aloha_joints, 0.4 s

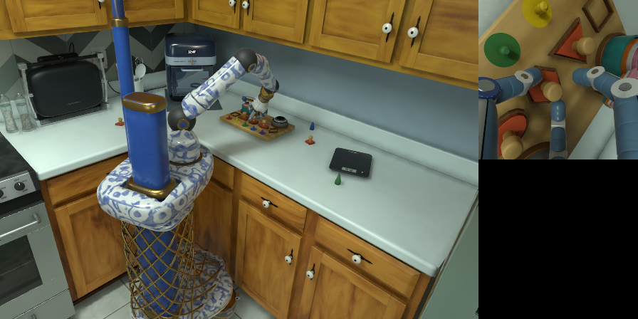R joints 53 44 38 95 14 40 -32, 595 -107 68, 36 45 -82, 93 -14 33, 39, tips 0 -28 147, 23 13 147, -24 14 147. Torso joints 580. Base. Camera -1049 -700 795, 81 32 -50, 40 -92 4
[0.918, 0.766, 0.657, 1.663, 0.240, 0.692, -0.563, 0.27, 0.000, -0.028, 0.147, 0.023, 0.013, 0.147, -0.024, 0.014, 0.147, 0.580, 0.000, 0.000, 0.000]

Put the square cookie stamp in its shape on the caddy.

[0.918, 0.722, 0.637, 1.637, 0.239, 0.751, -0.519, 0.23, 0.000, -0.024, 0.145, 0.018, 0.011, 0.146, -0.020, 0.011, 0.145, 0.580, 0.000, 0.000, 0.000]
